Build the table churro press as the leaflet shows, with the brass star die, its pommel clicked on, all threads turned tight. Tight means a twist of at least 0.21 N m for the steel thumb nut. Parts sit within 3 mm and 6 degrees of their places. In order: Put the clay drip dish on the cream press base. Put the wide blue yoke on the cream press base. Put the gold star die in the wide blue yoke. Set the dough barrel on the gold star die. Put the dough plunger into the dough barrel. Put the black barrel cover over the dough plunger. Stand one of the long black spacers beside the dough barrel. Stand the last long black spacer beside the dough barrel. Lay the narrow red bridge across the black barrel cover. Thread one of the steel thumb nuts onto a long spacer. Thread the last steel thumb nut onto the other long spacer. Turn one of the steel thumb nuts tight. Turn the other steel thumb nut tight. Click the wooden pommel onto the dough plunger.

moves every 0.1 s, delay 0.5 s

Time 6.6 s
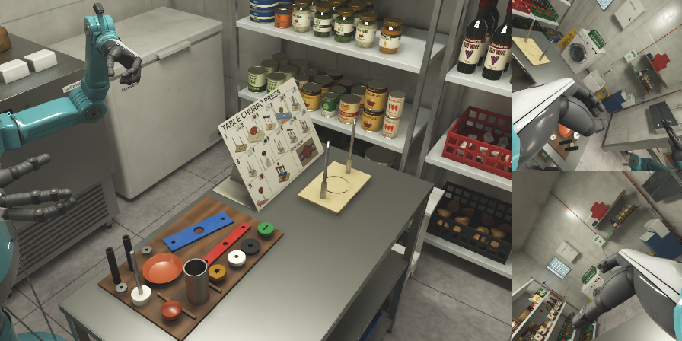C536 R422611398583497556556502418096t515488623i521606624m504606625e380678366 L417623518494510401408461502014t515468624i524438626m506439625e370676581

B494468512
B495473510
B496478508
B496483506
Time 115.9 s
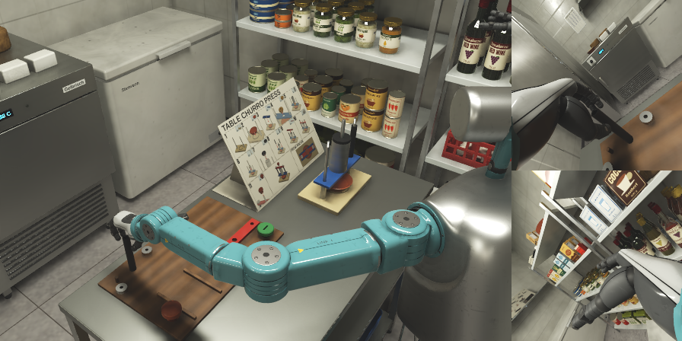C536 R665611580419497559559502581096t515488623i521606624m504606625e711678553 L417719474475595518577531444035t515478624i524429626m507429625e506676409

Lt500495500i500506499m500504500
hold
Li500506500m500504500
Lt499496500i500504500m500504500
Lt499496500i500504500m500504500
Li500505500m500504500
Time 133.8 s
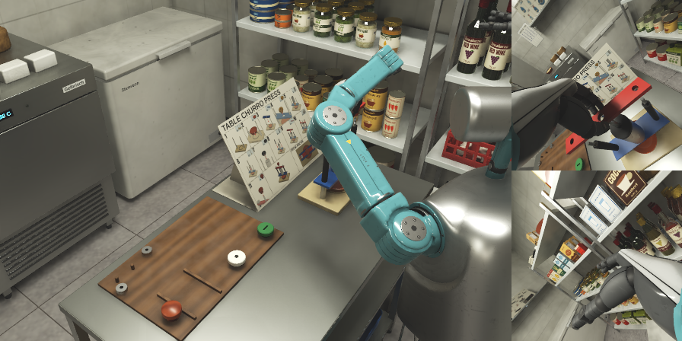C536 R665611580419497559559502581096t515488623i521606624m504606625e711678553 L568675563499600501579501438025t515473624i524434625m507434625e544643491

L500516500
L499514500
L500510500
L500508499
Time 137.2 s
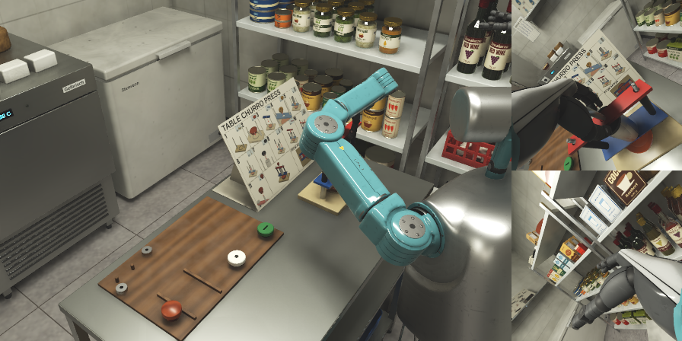C536 R665611580419497559559502581096t515488623i521606624m504606625e711678553 L568690563500600501580501439041t515481624i524425625m507426625e541650492

L468503475506499504500
L461510469510498504500
L459514467514497504500
L459516466515497505500e458515454
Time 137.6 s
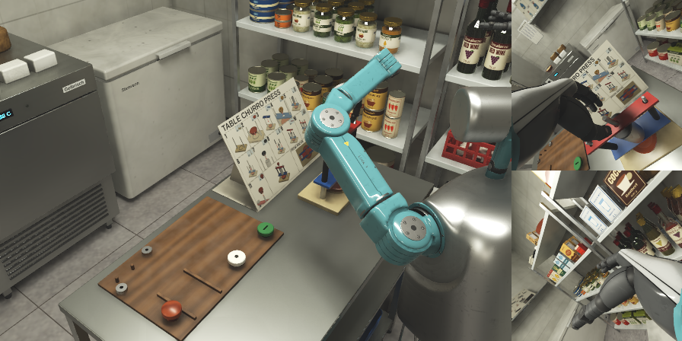C536 R665611580419497559559502581096t515488623i521606624m504606625e711678553 L567676563500600501579501439041t515481624i524425625m507426625e543644491

L459516466513496505500e464514452
L459516467510495503500
L459516468505494502500
L459516468501493502500
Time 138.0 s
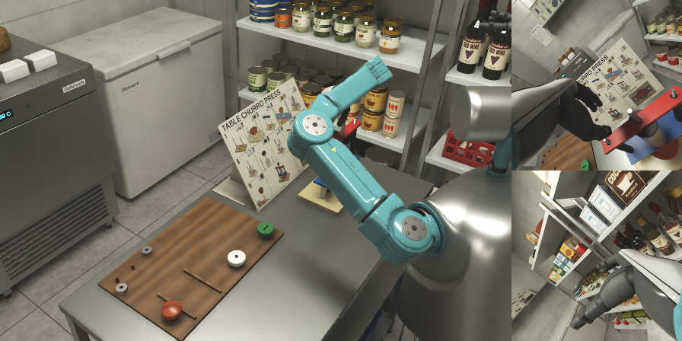C536 R665611580419497559559502581096t515488623i521606624m504606625e711678552 L555676554495599510580510441041t515481624i524425625m507426625e529645481

L458516469499493502500
L458516469498493502500e489514461
L458516469498493502500
L458515469498492502500
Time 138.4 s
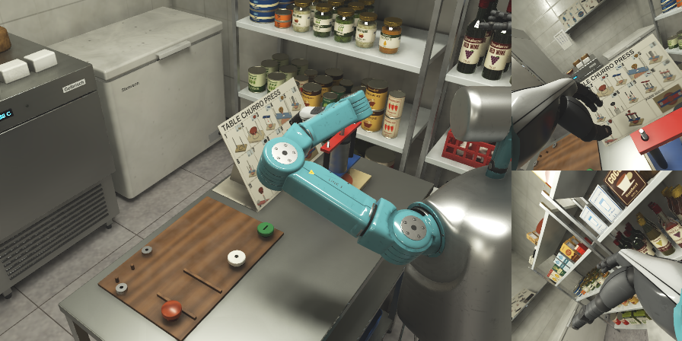C536 R665611580419497559559502581096t515488623i521606624m504606625e712678552 L537682541488595529582526450041t515481624i524425625m507426625e513652461

L459515469498493502500
L459516469498493502500
L458516469499493502500
L458516469499493502500
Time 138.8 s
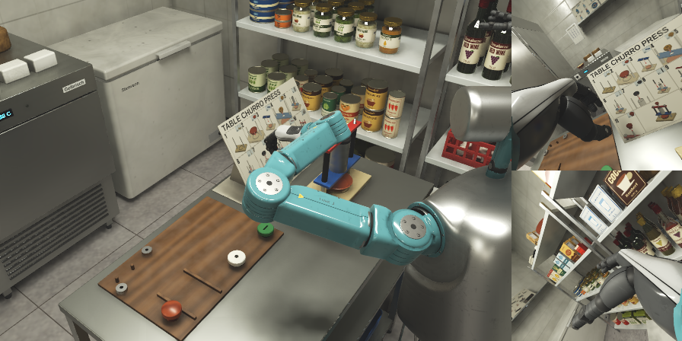C536 R665611580419497559559502581096t515488623i521606624m504606625e712678552 L518689528483594528586528458041t515481624i524425625m507426625e506659445

L458516469499492502500
L459516469499492502500
L459516469499493502500
L458516468499493501500
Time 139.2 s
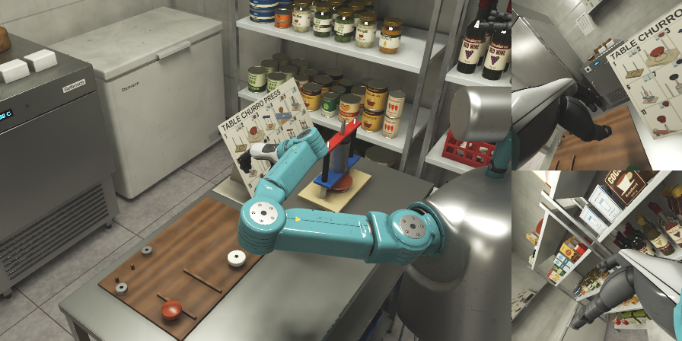C536 R665611580419497559559502581096t515488623i521606624m504606625e711678552 L500696515477594524589530467041t515481624i524425625m507426625e503667429

L458516468499493501500
L459516469499493502500
L459516470499493502500
L458517469499493502500e507506487
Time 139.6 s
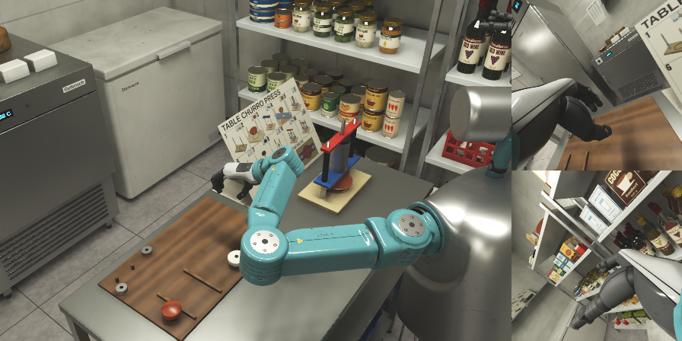C536 R665611580419497559559502581096t515488623i521606624m504606625e711678552 L482703503473594520592532476041t515481624i524425625m507426625e505673415

L458516469500493501500e506506490
L458516469499494498500e504504494
L458515469498494494500e501500500
L457515469498495489500e496498507
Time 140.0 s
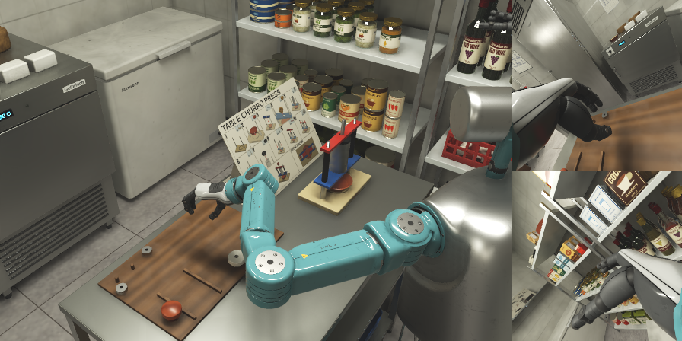C536 R665611580419497559559502581096t515488623i521606624m504606625e711678552 L463710490469594516593533485041t515481624i524425625m507426625e508676405

L457516471497496485500
L457516471496496483500
L459517473496497484500
L462520475497498488500
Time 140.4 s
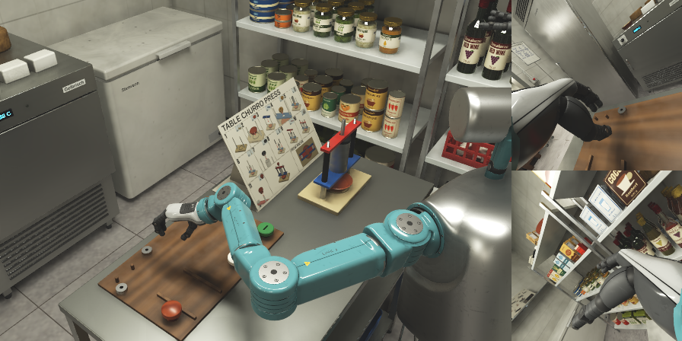C536 R665611580419497559559502581096t515488623i521606624m504606625e711678553 L445717477468594511594533493041t515481624i524425625m507426625e509678400

L470520480497499493500e492496536
L481517487
L491511494
hold
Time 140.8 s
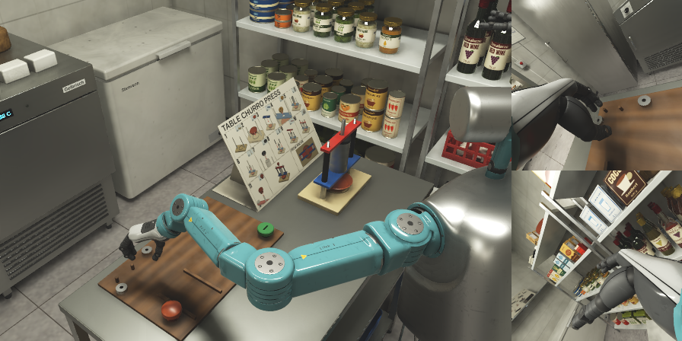C536 R665611580419497559559502581096t515488623i521606624m504606625e711678553 L427724464487599504599513499041t515481624i524425625m507426625e507677407

L499501500500500500500
L500500501
hold
L500504501m500499500
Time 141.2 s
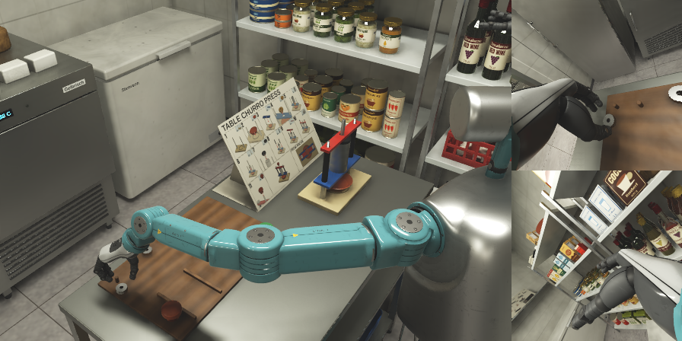C536 R665611580419497559559502581096t515488623i521606624m504606625e711678552 L414732456500600500600500501041t515481624i524425625m507426625e503675421

L500511500
L500515500500500499500
L500515500
L500512501
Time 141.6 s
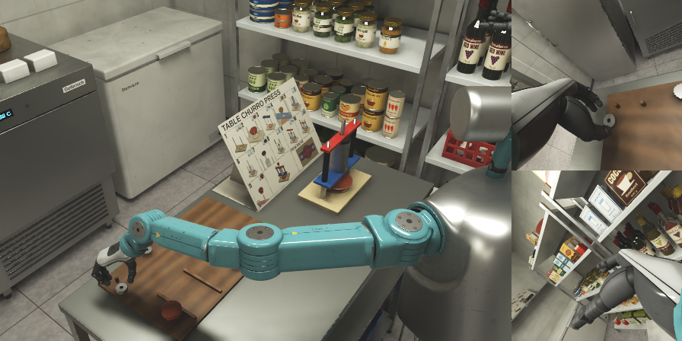C536 R665611580419497559559502581096t515488623i521606624m504606625e711678552 L414733455500600500600500500041t515481624i524425625m507426625e503676423

L500509500
L500506500
hold
hold
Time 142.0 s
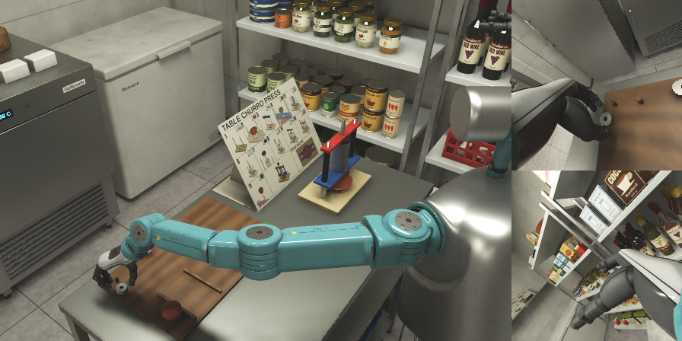C536 R665611580419497559559502581096t515488623i521606624m504606625e711678552 L414737455500600500600500500042t515481624i524425625m507425625e503677424

hold
Lt500494500i500505500m500505500
hold
Li500506500m500505500
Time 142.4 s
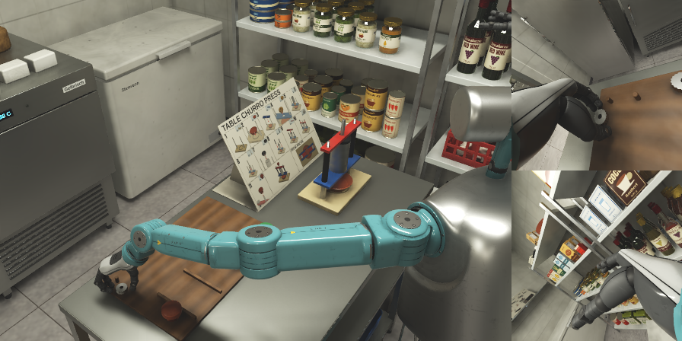C536 R665611580419497559559502581096t515488623i521606624m504606625e711678552 L414741455500600500600500500042t515481624i524425625m507425625e503678425

Lt500495500i500506500m500505500
Lt500496500i500505500m500505500
Lt500496500i500506500m500505500
Lt500500499i500506500m500505500
Lt500497499i499502499m500501499
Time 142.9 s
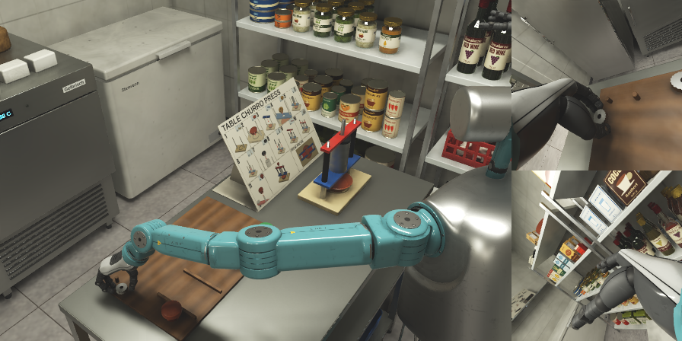C536 R665611580419497559559502581096t515488623i521606624m504606625e711678552 L414741455500600500600500500034t515478625i524429626m507428625e503678425

Lt501491498i499503499m499502499
Lt501484496i499503498m499503498
L501495500i499505498m499505498
L502486501t501487497i499507498m500506498
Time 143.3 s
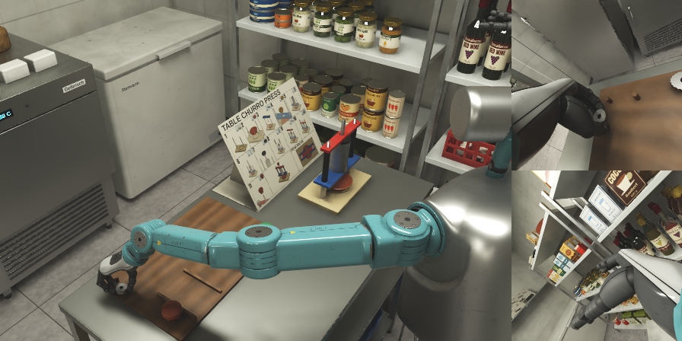C536 R665611580419497559559502581096t515488623i521606624m504606625e711678552 L414741455500600500600500500025t515474625i524435626m507433626e503678425

L507476506m500507498
L517470515500501500500
L527469524
L533471529500502500500
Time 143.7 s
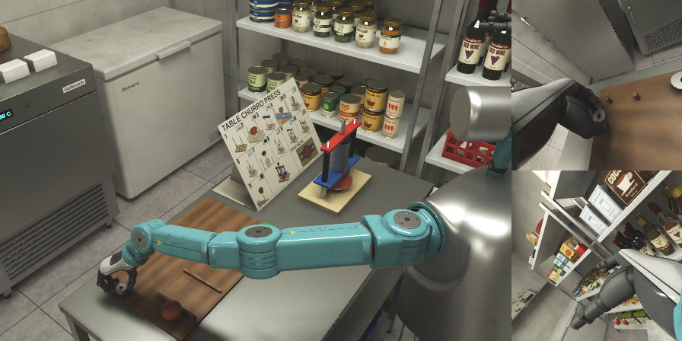C536 R665611580419497559559502581096t515488623i521606624m504606625e711678552 L414741455500600500600500500023t515472624i524435625m506433625e503678425

L537475532500503500500
L539478534500504499500
L540480535500504499500
L540482535500505499500
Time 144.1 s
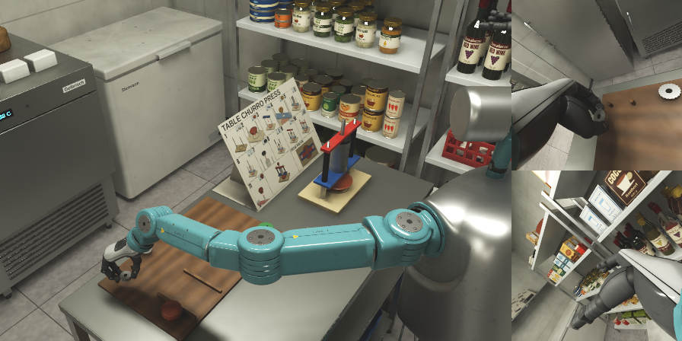C536 R665611580419497559559502581096t515488623i521606624m504606625e711678552 L419731459500600500600500500023t515472624i524436625m506434625e504676420

L540483535500506499500
L540483536500506499500
Re500499500 L540483536500507499500e497491512
L541482536500507499500
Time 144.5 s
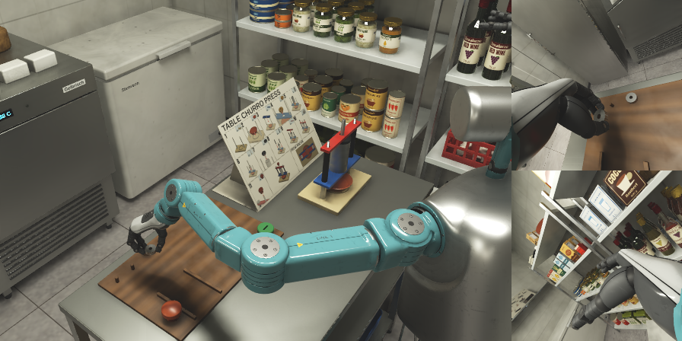C536 R665611580419497559559502581096t515488623i521606624m504606625e711678552 L435720472500600500600500495023t515472624i524436625m506434625e505674413

L540482535500507499500
L540483535499507499500
L540483535499507500500
L540482535500506500500
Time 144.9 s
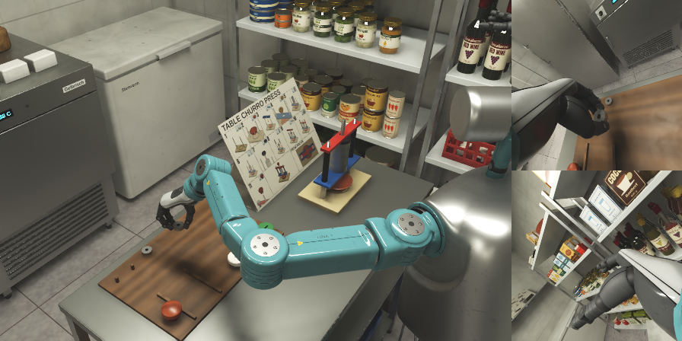C536 R665611580419497559559502581096t515488623i521606624m504606625e711678552 L452713487499600500599501487023t515472624i524436625m506434625e505673415

L539482535500506499500e501485527
L539482535500507499500e502483529
L539482535500507500500e503483530
L539482535500507500500e505484534
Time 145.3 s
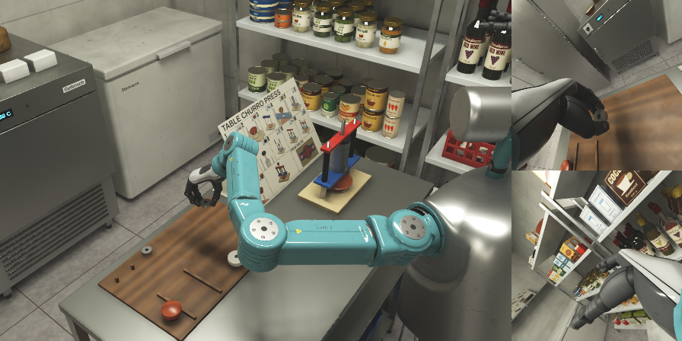C536 R665611580419497559559502581096t515488623i521606624m504606625e712678552 L469705501500600500597500477023t515472624i524436625m506434625e504669422

L538481536500507500500e507483533
L538480536500506500500
L538480536500506499500
L538481536500507499500
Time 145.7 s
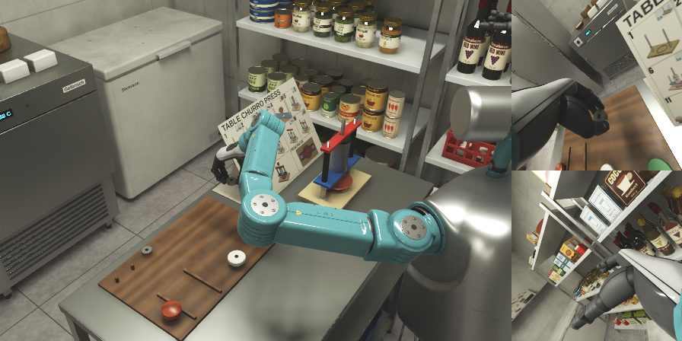C536 R665611580419497559559502581096t515488623i521606624m504606625e712678552 L487698515500600500595500468023t515472624i524436625m506434625e504663433

L538482535501507500500
L539483535501507500500e520484536
L539483535500507500500e523483534
L540484535500507500500
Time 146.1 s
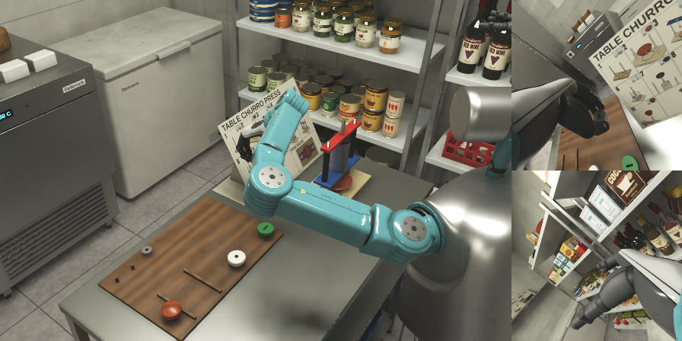C536 R665611580419497559559502581096t515488623i521606624m504606625e712678553 L503689530500600500591500459023t515472624i524436625m506434625e507656448

L541485535501507500500
L542487534501506500500
L543488532500506500500
L545490531500506500500e535492530
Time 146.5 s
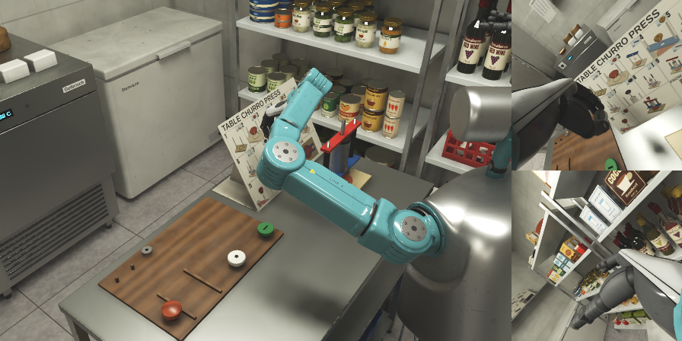C536 R665611580419497559559502581096t515488623i521606624m504606625e712678552 L520682545500600500587500450023t515472624i524436625m506434625e515650463

L546493530501506500500e537493529
L547496528501505500500e538495526
L548499527501504500500
L549503525501503500500
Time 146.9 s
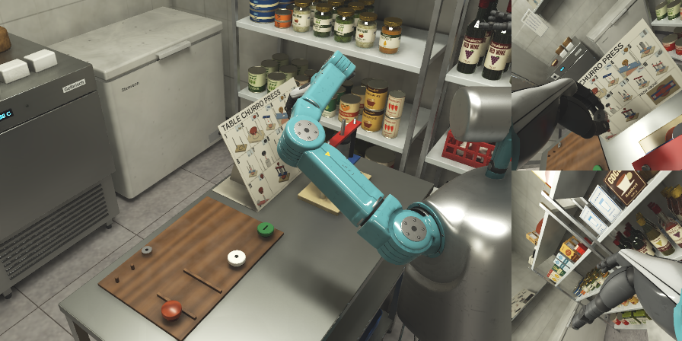C536 R665611580419497559559502581096t515488623i521606624m504606625e711678553 L538676559500600500582500442023t515472624i524436625m506434625e527645478

L547509523501503501500
L543515520
L533519515500501500500
L519519508
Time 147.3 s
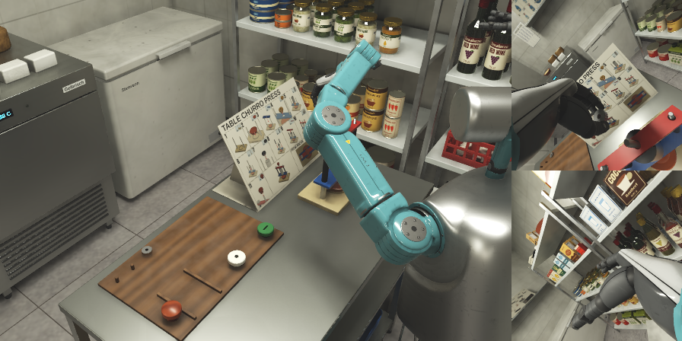C536 R665611580419497559559502581096t515488623i521606624m504606625e711678553 L558673570500600499577499436023t515472624i524436625m506434625e543642490

L507514503
L502506501
hold
L500500500
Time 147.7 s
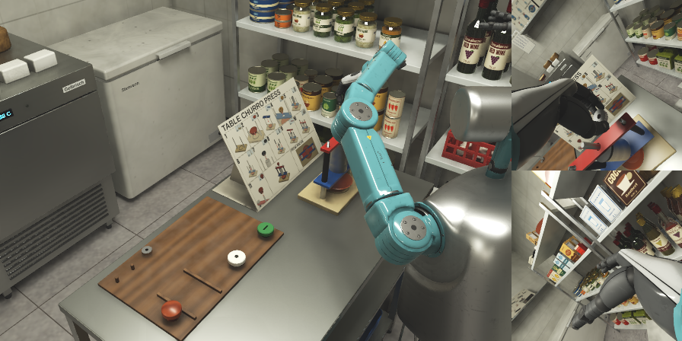C536 R665611580419497559559502581096t515488623i521606624m504606625e712678552 L578678579500600500575500433023t515472624i524436625m506434625e560645499

hold
L499503500
L500507500
L500509500
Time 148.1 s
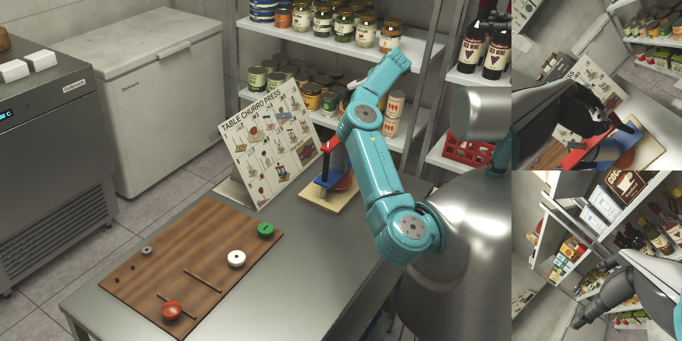C536 R665611580419497559559502581096t515488623i521606624m504606625e712678552 L581683580500600500574500433023t515472624i524436625m506434625e564648501

L500509500e498501500
L500508500
L500507500
L500505500
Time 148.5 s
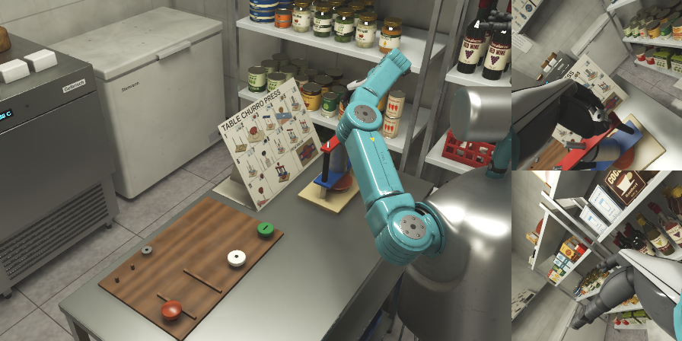C536 R665611580419497559559502581096t515488623i521606624m504606625e712678552 L581684580500600500575500433023t515472624i524436625m506434625e564648501

L500503500t500488497
hold
hold
L500501500500508499500
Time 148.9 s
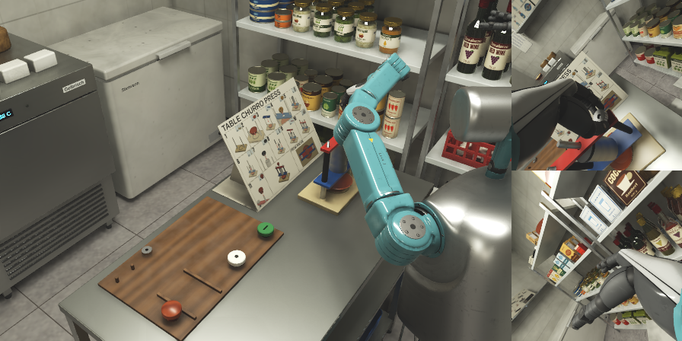C536 R665611580419497559559502581096t515488623i521606624m504606625e712678553 L581687581500600500574500433023t515472624i524436625m506434625e563649501

L500501500500517499500
L500501500500528500500
L500501500500536500500
L500501500500542500500e466507487
L500501500499546500500
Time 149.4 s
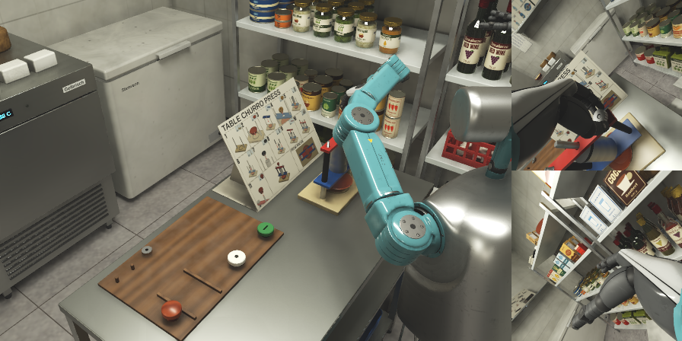C536 R665611580419497559559502581096t515488623i521606624m504606625e712678553 L581688581500600500574500433023t515472624i524436625m506434625e562650501

L500501500499548500500
L499501501500548499500
L499501501500545499500
L500501501500541500500
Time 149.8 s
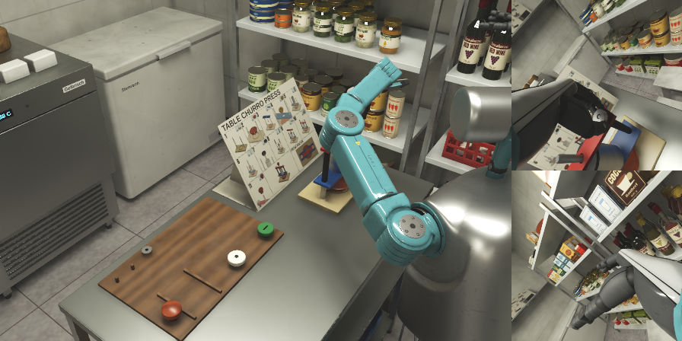C536 R665611580419497559559502581096t515488623i521606624m504606625e712678553 L581688581500600500545500411023t515472624i524436625m506434625e551651498

L500501501500532500500
L500501501500523499500
L500501501500512500500
L500501501500504500500
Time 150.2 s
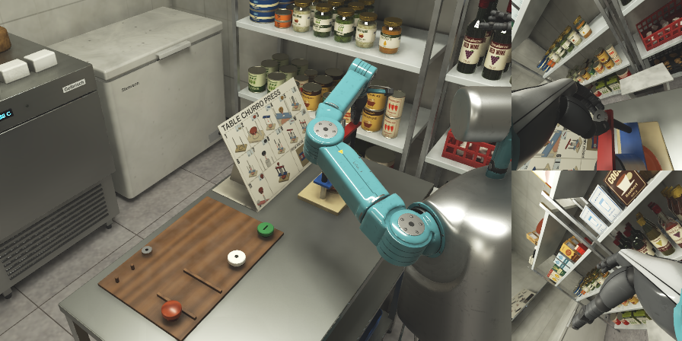C536 R665611580419497559559502581096t515488623i521606624m504606625e712678552 L581688580500600499479499402023t515473624i524436625m506434625e542657496

hold
hold
L500500501500500500500
hold
